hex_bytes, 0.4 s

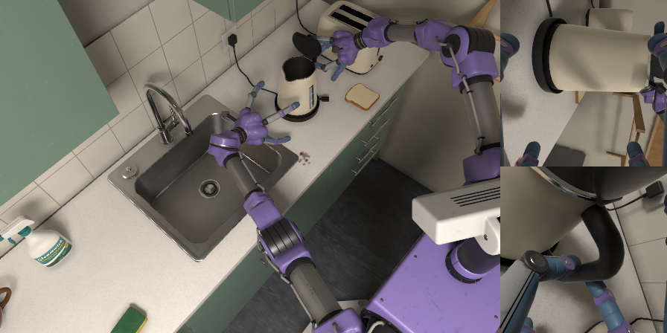R 181 1120 1152, -77 61 19, 17 -8 98, 16, tips 0 -18 179, 126 0 173, 0 18 179, -127 0 172. L 13 1135 916, 64 28 71, -40 -68 62, 195, tips 0 110 179, 110 0 179, 0 -110 179, -110 0 179. Camera 1262, -6 85 52, 100 7 0

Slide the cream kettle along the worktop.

89760188E8018007FFFDF8007E38157B58008258027F47FD82680081780A8027EC7FF801800000800800800800800800800800800800800800
